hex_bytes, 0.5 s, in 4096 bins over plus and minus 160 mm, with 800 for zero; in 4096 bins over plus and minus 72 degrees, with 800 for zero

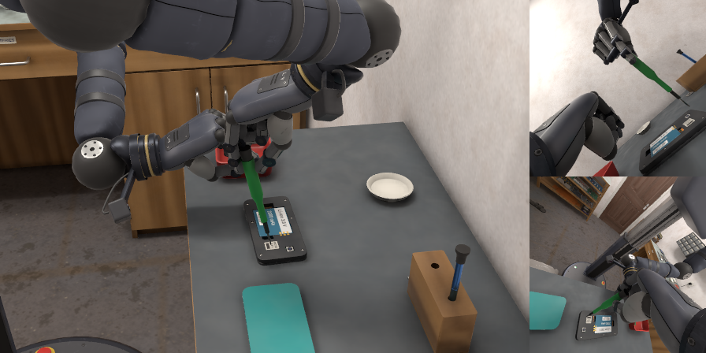R -11 459 709, -3 99 14, -97 -7 23, 0, tips 13 45 121, 16 69 127, 6 45 63, -10 43 56, -21 38 54. L -13 528 824, 85 49 18, -51 86 7, 0, tips 21 -44 81, 17 -48 124, 6 -44 74, -10 -40 66, -23 -38 60. Base. Camera 1489, 0 56 83, 100 1 0

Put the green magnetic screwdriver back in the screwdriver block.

7E88026DC800800800FFF7FC7E580F7FF81280E8008008008008008008008008007F77B57D3800800800FFF800800800800800800800800800800800800800800800800800800
